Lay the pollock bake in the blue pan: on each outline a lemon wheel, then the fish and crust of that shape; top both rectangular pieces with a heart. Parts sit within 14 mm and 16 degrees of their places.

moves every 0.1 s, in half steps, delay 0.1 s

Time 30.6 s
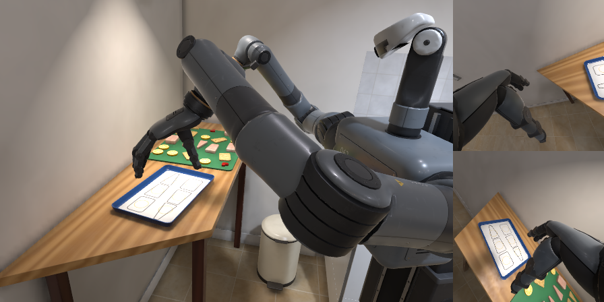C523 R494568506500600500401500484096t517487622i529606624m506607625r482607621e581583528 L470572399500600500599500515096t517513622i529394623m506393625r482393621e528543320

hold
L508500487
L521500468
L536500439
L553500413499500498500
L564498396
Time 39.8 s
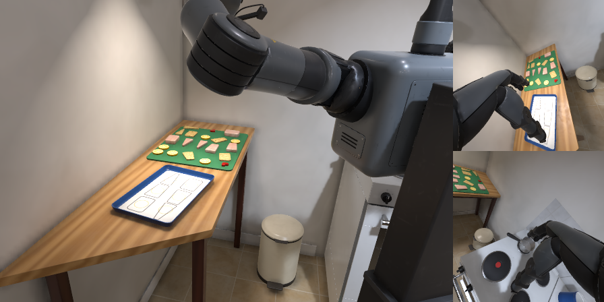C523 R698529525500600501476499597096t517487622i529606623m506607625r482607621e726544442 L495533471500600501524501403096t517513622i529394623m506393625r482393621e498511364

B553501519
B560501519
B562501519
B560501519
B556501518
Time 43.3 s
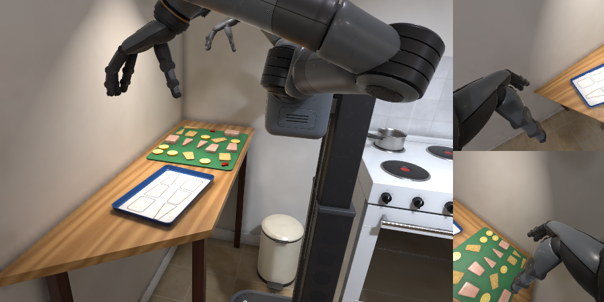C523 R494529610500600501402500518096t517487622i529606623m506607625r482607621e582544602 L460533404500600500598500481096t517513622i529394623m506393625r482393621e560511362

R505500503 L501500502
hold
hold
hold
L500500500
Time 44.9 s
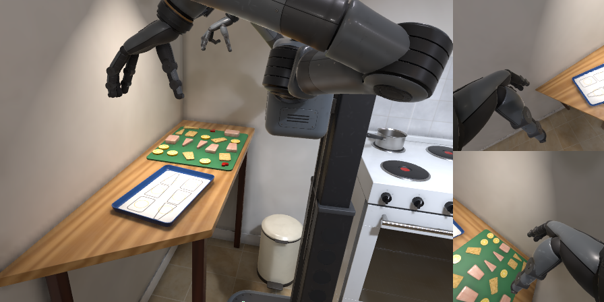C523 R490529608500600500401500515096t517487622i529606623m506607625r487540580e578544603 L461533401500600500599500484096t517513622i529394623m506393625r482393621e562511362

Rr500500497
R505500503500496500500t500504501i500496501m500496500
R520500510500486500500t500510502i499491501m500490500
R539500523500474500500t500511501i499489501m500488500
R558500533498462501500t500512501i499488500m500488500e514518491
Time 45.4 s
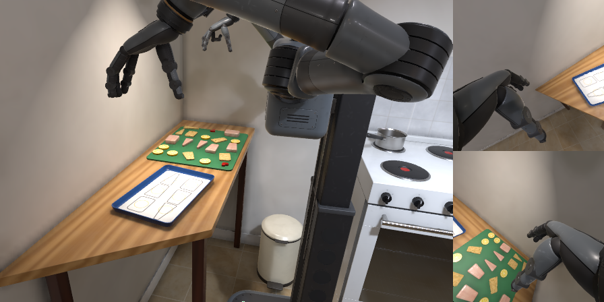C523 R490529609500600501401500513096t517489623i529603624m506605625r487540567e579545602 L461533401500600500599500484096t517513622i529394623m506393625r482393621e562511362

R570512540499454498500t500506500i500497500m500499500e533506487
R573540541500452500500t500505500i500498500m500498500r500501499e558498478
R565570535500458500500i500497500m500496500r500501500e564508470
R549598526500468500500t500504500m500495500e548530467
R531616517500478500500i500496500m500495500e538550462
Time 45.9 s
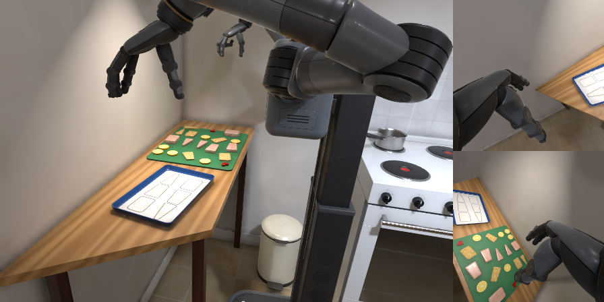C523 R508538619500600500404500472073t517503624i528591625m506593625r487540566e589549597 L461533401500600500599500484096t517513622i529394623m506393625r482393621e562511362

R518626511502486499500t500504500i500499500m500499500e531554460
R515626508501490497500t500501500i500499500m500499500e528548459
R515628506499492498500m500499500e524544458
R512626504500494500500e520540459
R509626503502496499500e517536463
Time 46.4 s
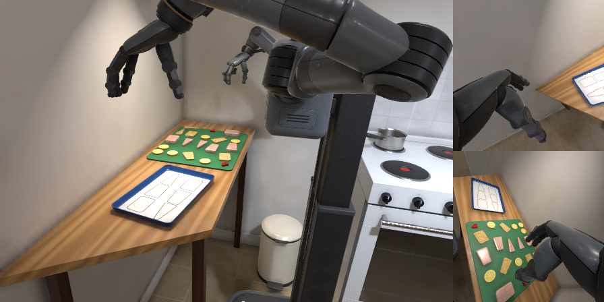C523 R514571622500600500409500458066t517506624i527588625m506589625r487541567e598562587 L461533401500600500599500484096t517513622i529394623m506393625r482393621e562511362

R507626502502496499500e514534466
R505624503e508532468
R505626503500498500500e503530472
R504624501
R504616501
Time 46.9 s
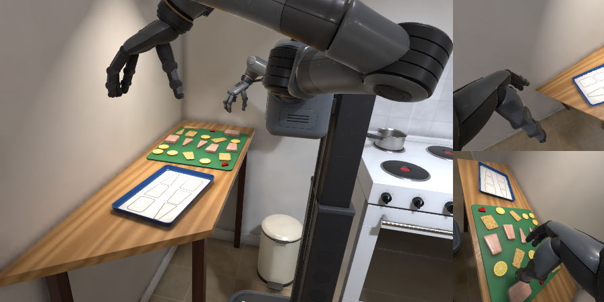C523 R515605623500600500411500455065t517506624i527588625m506588625r487541567e600571578 L461533401500600500599500484096t517513622i529394623m506393625r482393621e562511362

R502602499
R502584499503498501500
R502568499
R500548500
R499524498
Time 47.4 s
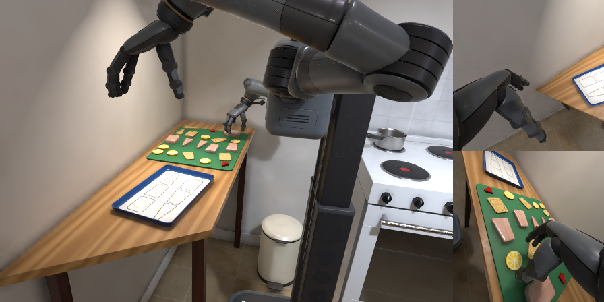C523 R516631623500600500411500454065t517506624i527588625m506588625r487541567e598577574 L461533401500600500599500484096t517513622i529394623m506393625r482393621e562511362

R502506499
hold
hold
hold
R494510494
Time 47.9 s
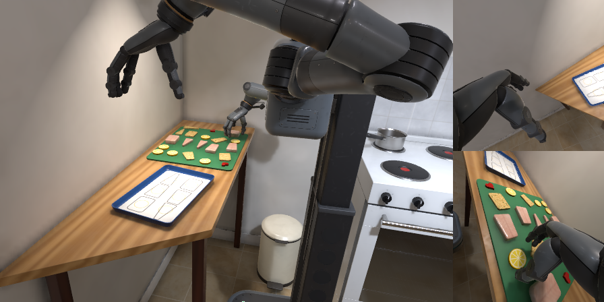C523 R516634623500600500411500454065t517506624i527588625m506588625r487541567e597578573 L461533401500600500599500484096t517513622i529394623m506393625r482393621e562511362

R488520489499502498500
R491528492
R497530497
R501532497
R502530499
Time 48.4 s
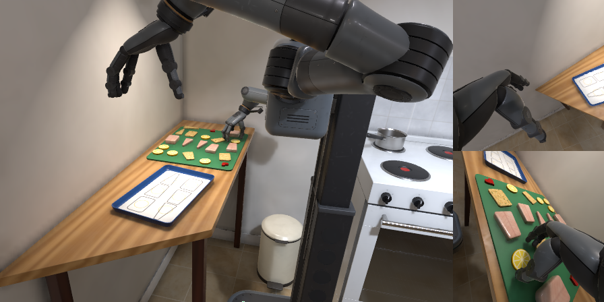C523 R514640621501600500411501455065t517506624i527588625m506588625r487541567e596579572 L461533401500600500599500484096t517513622i529394623m506393625r482393621e562511362

R500522500
R503516501
R503516501
hold
hold
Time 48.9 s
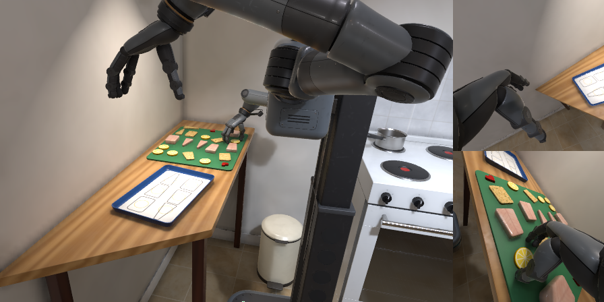C523 R514642621499600500411499455065t517506624i527587625m506587624r487541567e595581572 L461533400500600500599500484096t517513622i529394623m506393625r482393621e562511362

R503516501
Rm500501501
R503510501
R503506501t499500500
hold
hold
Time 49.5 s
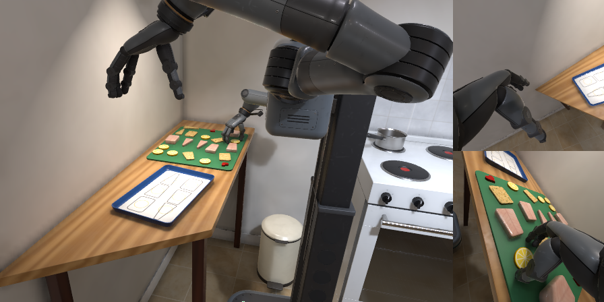C523 R514642621499600500411499455065t517506624i527588625m506587624r487541567e595581572 L461533401500600500599500484096t517513622i529394623m506393625r482393621e562511362

hold
Rt500503500i500497500m500498501
Rt501505500i500495500m500495501
Rm500495500
R503506501t500505500i500495500m500495500
Rt500504500i500495500m500495500
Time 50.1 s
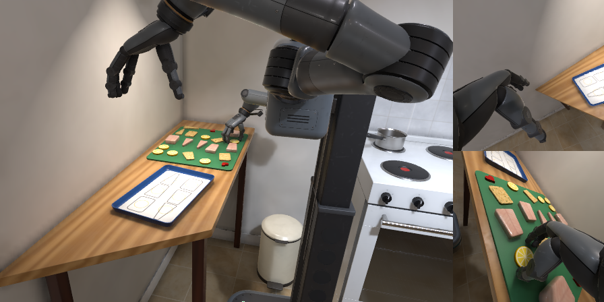C523 R514642621499600500411499455058t517510624i527584625m506585624r487541567e595581572 L461533401500600500599500484096t517513622i529394623m506393625r482393621e562511362

Rt500504500m500495500
Rt500504500i500495500m500495500
Rt500504500i500495500m500495500
Rt500504500m500495500
Rt500504500m500495500
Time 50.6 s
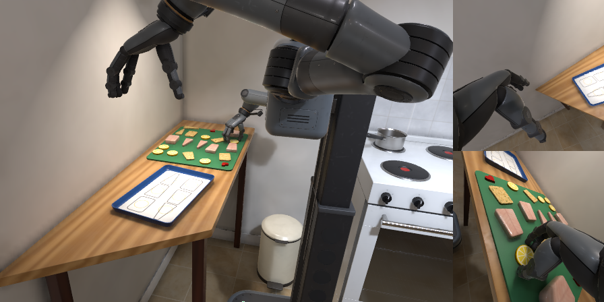C523 R514642621500600500411500455049t517514624i527581625m506578624r487541567e595580572 L461533401500600500599500484096t517513622i529394623m506393625r482393621e562511362

Rt500504500i500495500m500495500
Rt500499500m500501500
Ri500495500m500501500
Ri500495500
hold
Ri499495500
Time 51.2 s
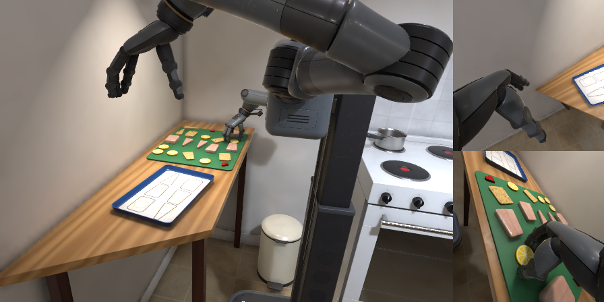C523 R514642621500600500411499455047t517514624i526578625m506577625r487541567e595580572 L461533401500600500599500484096t517513622i529394623m506393625r482393621e562511362

Ri499495500
Ri499494500
hold
Ri499494499
Rt500501500i500498499
Rt501505499i500496499m500498499r500500499
Rt501508499i500496499m500497499r500500497
R503502501i500495500
R503498501t500506500r500500497
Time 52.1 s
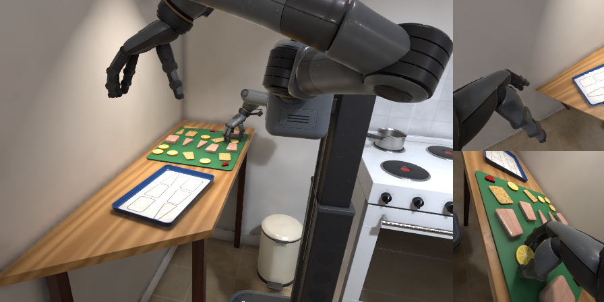C523 R514642621500600500411500455044t517515623i526576624m506576624r487541565e595580572 L461533401500600500599500484096t517513622i529394623m506393625r482393621e562511362

R503488501i500494500m500497500r500500497
R503476501t500506500r500500497
R500456500m500497500r500500497
R497446499
R499462498t501507499r500501498
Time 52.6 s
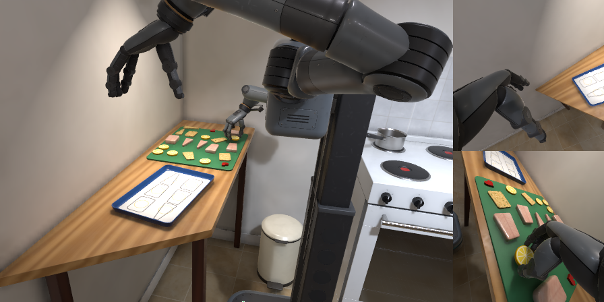C523 R514636622500600500411500455043t516515624i526575625m506574624r487541561e597579573 L461533401500600500599500484096t517513622i529394623m506393625r482393621e562511362

hold
hold
hold
hold
R491490480
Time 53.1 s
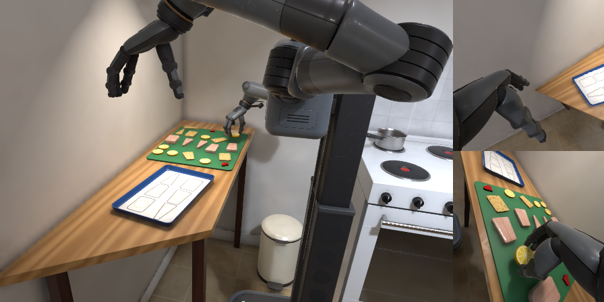C523 R514633621501600500411500455042t517516623i526574625m506574624r487542559e598578573 L461533401500600500599500484096t517513622i529394623m506393625r482393621e562511361

R481482456501498502500
R468484424
R459490398
R454494383
R451498379
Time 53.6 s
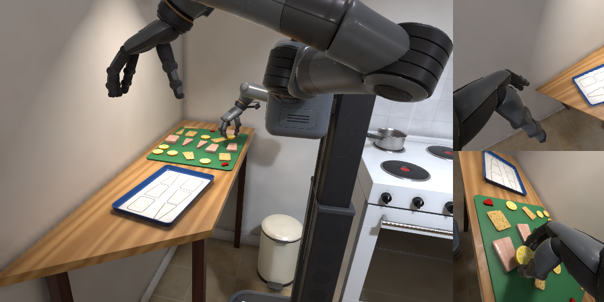C523 R508630606500600501411500454042t517516623i526574625m506574624r487542559e601579568 L461533401500600500599500484096t517513622i529394623m506393625r482393621e562511362

R450500377498500501500
R450500376
R450500376
R450498376e478530472
R450498376e470536468
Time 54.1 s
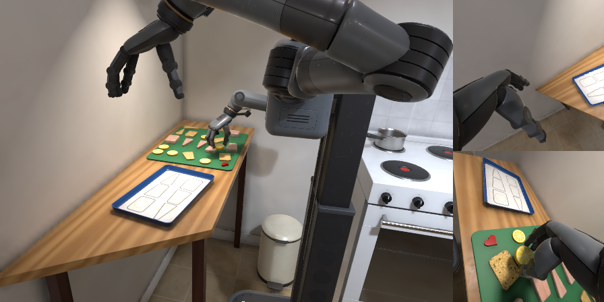C523 R494629570500600501411500455042t517516623i526574625m506574624r487542559e601583561 L461533401500600500599500484096t517513622i529394623m506393625r482393621e562511362

R449500374e464538468
R450500377e458536468
R450500376e450538464
R450500376e444538460
R452500377498498501500e441536457
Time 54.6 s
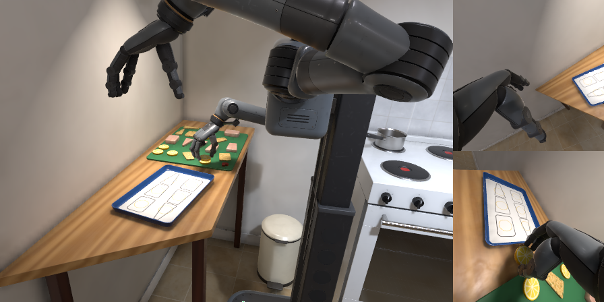C523 R480629536500600501411500455042t517516623i526574625m506574624r487542559e590593552 L461533401500600500599500484096t517513622i529394623m506393625r482393621e562511362

R450500376e438532453
R450500376e429526478
R451500373e422522493
R451500373e406516510
R451500375e396512510
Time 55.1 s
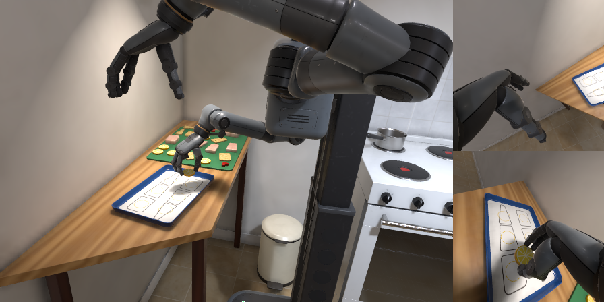C523 R467629502500600501411500454042t517516623i526574625m506574624r487542559e572602544 L461533401500600500599500484096t517513622i529394623m506393625r482393621e562511362

R453504379e386504511
R453514381497500499500e378494514
R458524394e383484510
R469540420e416484501
R480552446e447486499
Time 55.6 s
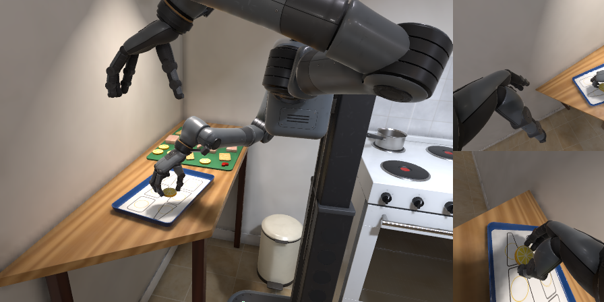C523 R454633472500600501411501455042t517516623i526574625m506574624r487542559e541602546 L461533401500600500599500484096t517513622i529394623m506393625r482393621e562511362

R491554473e475492502
R498544494
R501530504
R501516502
hold
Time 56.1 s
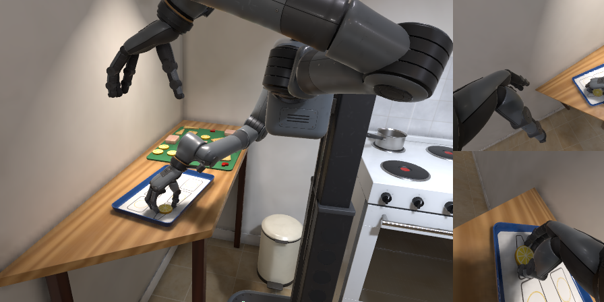C523 R452644467500600500411500455042t517516623i526574625m506574624r487542559e534600545 L461533401500600500599500484096t517513622i529394623m506393625r482393621e562511362

hold
R501504502t500505500i500497500r500500499
R501502502t500502500i500499500m500499500
Rt500499500i500501500m500501500r500500501
R501500502t500499500i500502500m500502500r500500501
R501498502t500498500i500502500m500503500
R501492502t500498500i500503500m500503500
R498472501t500495500i501507500m500507500r500500501
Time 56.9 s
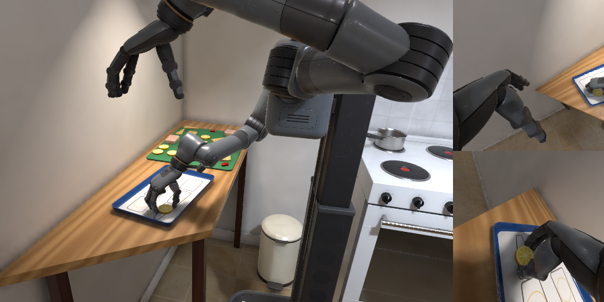C523 R452643467500600500411500455046t516513624i526576625m506576624r487542559e534600545 L461533401500600500599500484096t517513622i529394623m506393625r482393621e562511362

R498452507t501497500r500499504
R495442542t501499500r500499505
R490444582r500499505
R487462612
R486484627r500500502
